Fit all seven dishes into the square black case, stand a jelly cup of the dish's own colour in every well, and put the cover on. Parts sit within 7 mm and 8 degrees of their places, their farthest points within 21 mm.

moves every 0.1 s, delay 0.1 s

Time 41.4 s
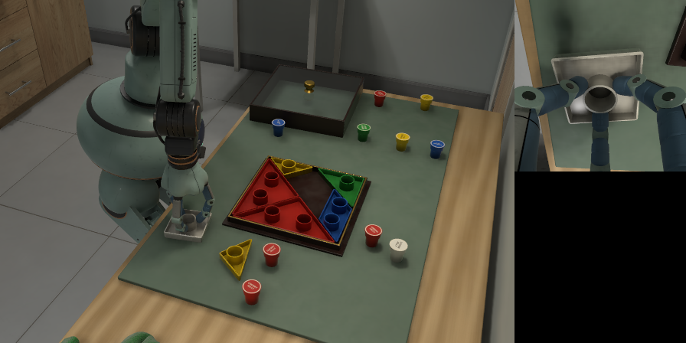C536 R467706489500600501569501428029t500478646i518511646m479512646e467566527

R501495501t500514493i482490490m517490491
R505487503499499500500t500513494m516491492
R517480509499495500500i484491491m516492492
R531477516500492500500
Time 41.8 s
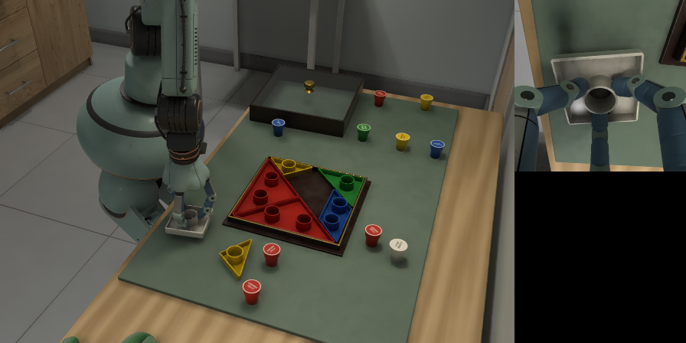C536 R470701490500600500572500430028t500479646i518510646m479512646e467562533

R543480522501489500500
R551485526500487500500
R554489529500486500500
R555492529501485500500
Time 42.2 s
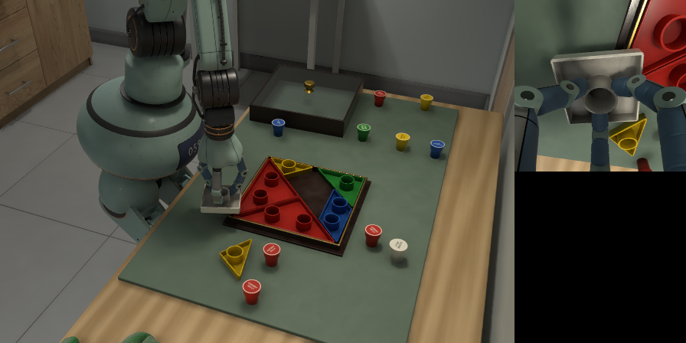C536 R490694501499600500583501444028t500479646i518510646m479512646e473558545

R555494528501485499500
R555495528500486499500
R554496529501486499500
R555498529501486499500
